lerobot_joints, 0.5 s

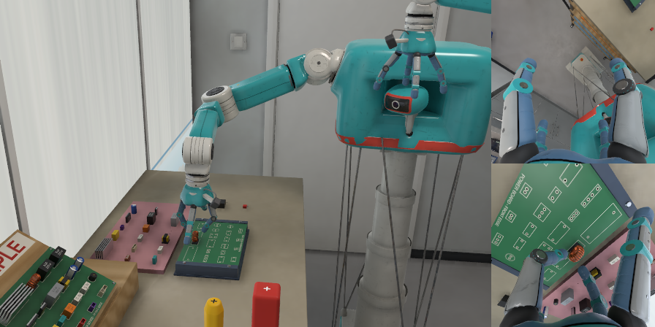R joints 23 67 -28 81 -112 82 -84, 423 -552 921, 1 -4 -100, 4 -100 4, 27, tips 0 -20 123, 95 0 110, 0 20 123, -95 0 110. L joints 118 22 -69 81 -63 98 -2, 350 -56 1304, 0 0 -100, 0 -100 0, 126, tips 0 73 123, 73 0 123, 0 -73 123, -73 0 123. Torso joints 570. Base. Camera 1465 -228 1512, -92 -17 -35, -19 98 2
{"right_j1.pos": 23.1, "right_j2.pos": 67.2, "right_j3.pos": -28.0, "right_j4.pos": 80.7, "right_j5.pos": -111.6, "right_j6.pos": 82.3, "right_j7.pos": -83.9, "right_grip.pos": 21, "right_thumb_x.pos": 0.0, "right_thumb_y.pos": -20.2, "right_thumb_z.pos": 123.2, "right_index_x.pos": 95.2, "right_index_y.pos": 0.0, "right_index_z.pos": 109.5, "right_middle_x.pos": 0.0, "right_middle_y.pos": 19.7, "right_middle_z.pos": 123.4, "right_ring_x.pos": -95.2, "right_ring_y.pos": 0.0, "right_ring_z.pos": 109.6, "left_j1.pos": 117.9, "left_j2.pos": 21.8, "left_j3.pos": -68.7, "left_j4.pos": 80.6, "left_j5.pos": -63.0, "left_j6.pos": 98.2, "left_j7.pos": -2.4, "left_grip.pos": 100, "left_thumb_x.pos": 0.0, "left_thumb_y.pos": 72.7, "left_thumb_z.pos": 123.1, "left_index_x.pos": 72.8, "left_index_y.pos": 0.0, "left_index_z.pos": 123.1, "left_middle_x.pos": 0.0, "left_middle_y.pos": -72.8, "left_middle_z.pos": 123.1, "left_ring_x.pos": -72.8, "left_ring_y.pos": 0.0, "left_ring_z.pos": 123.1, "t1.pos": 570.2, "forward.pos": 0.0, "left.pos": 0.0, "turn_left.pos": 0.0}

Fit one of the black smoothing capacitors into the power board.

{"right_j1.pos": -7.4, "right_j2.pos": 79.4, "right_j3.pos": -9.7, "right_j4.pos": 103.0, "right_j5.pos": -104.4, "right_j6.pos": 77.6, "right_j7.pos": -40.5, "right_grip.pos": 31, "right_thumb_x.pos": 0.0, "right_thumb_y.pos": -26.4, "right_thumb_z.pos": 123.1, "right_index_x.pos": 96.9, "right_index_y.pos": 0.0, "right_index_z.pos": 107.8, "right_middle_x.pos": 0.0, "right_middle_y.pos": 27.1, "right_middle_z.pos": 123.5, "right_ring_x.pos": -96.9, "right_ring_y.pos": 0.0, "right_ring_z.pos": 107.8, "left_j1.pos": 117.9, "left_j2.pos": 21.8, "left_j3.pos": -68.7, "left_j4.pos": 80.6, "left_j5.pos": -63.0, "left_j6.pos": 98.1, "left_j7.pos": -2.4, "left_grip.pos": 100, "left_thumb_x.pos": 0.0, "left_thumb_y.pos": 72.7, "left_thumb_z.pos": 123.1, "left_index_x.pos": 72.8, "left_index_y.pos": 0.0, "left_index_z.pos": 123.1, "left_middle_x.pos": 0.0, "left_middle_y.pos": -72.8, "left_middle_z.pos": 123.1, "left_ring_x.pos": -72.8, "left_ring_y.pos": 0.0, "left_ring_z.pos": 123.1, "t1.pos": 570.4, "forward.pos": 0.0, "left.pos": 0.0, "turn_left.pos": 0.0}
